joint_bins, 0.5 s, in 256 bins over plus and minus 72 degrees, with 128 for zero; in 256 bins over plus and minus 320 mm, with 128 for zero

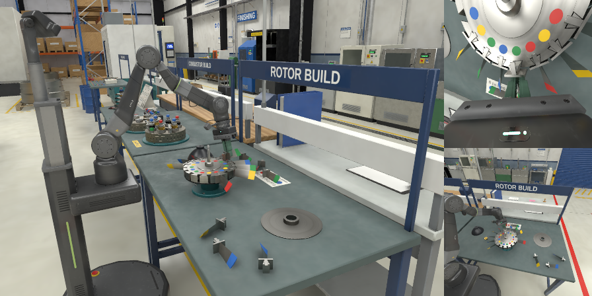R joints 16 37 84 -15 51 -28, 554 -257 133, 9 -23 -97, -34 91 -25, 5. Torso joints 472. Base. Camera -52 -1519 593, 39 87 -29, 91 -42 -3

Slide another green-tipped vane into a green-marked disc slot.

128 132 131 126 122 130 1 128 128 128 128
